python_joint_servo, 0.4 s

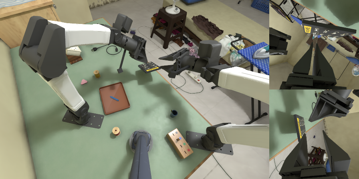R joints 25 -15 140 -9 60 83, 337 -36 173, 49 78 -39, 31 26 91, 42. L joints 23 4 114 18 47 -4, 376 43 128, 20 -83 -53, 77 47 -44, 7. Camera -85 11 595, 51 10 -85, 19 -98 0
right.servo_j([0.435, -0.263, 2.450, -0.150, 1.052, 1.453])
right.gripper.move(0.042)
left.servo_j([0.401, 0.075, 1.996, 0.306, 0.821, -0.073])
left.gripper.move(0.007)

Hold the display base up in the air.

right.servo_j([0.412, -0.136, 2.574, -0.357, 1.016, 1.492])
left.gripper.move(0.000)
